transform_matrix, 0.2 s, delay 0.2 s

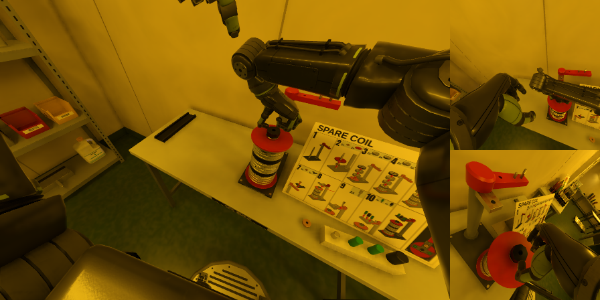R 507 -16 276, -1 0 -100, 15 -99 0, 30, tips 16 16 107, 16 79 108, 6 44 74, -10 41 65, -21 39 57. L 361 103 549, 22 -31 -93, -90 -42 -8, 29, tips 15 -16 125, 15 -77 125, 6 -43 74, -10 -41 66, -21 -39 60. Base. Head 17 45. Camera 100 26 569, 67 21 -71, 30 -95 0
right matrix: 0.988 0.152 -0.007 0.507 0.152 -0.988 -0.001 -0.016 -0.007 0.000 -1.000 0.276; gripper: 0.030; thumb: 0.016 0.016 0.107; index: 0.016 0.079 0.108; middle: 0.006 0.044 0.074; ring: -0.010 0.041 0.065; little: -0.021 0.039 0.057
left matrix: 0.367 -0.903 0.222 0.361 -0.853 -0.422 -0.306 0.103 0.370 -0.077 -0.926 0.549; gripper: 0.029; thumb: 0.015 -0.016 0.125; index: 0.015 -0.077 0.125; middle: 0.006 -0.043 0.074; ring: -0.010 -0.041 0.066; little: -0.021 -0.039 0.060
base: 0.000 0.000 0.000
head: 0.302 0.792

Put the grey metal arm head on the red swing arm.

right matrix: 0.912 0.410 -0.001 0.494 0.410 -0.912 0.008 -0.092 0.003 -0.008 -1.000 0.285; gripper: 0.031; thumb: 0.015 0.015 0.108; ring: -0.010 0.041 0.066; little: -0.021 0.039 0.059
left matrix: 0.368 -0.903 0.222 0.360 -0.854 -0.422 -0.305 0.102 0.369 -0.077 -0.926 0.549; little: -0.021 -0.039 0.059
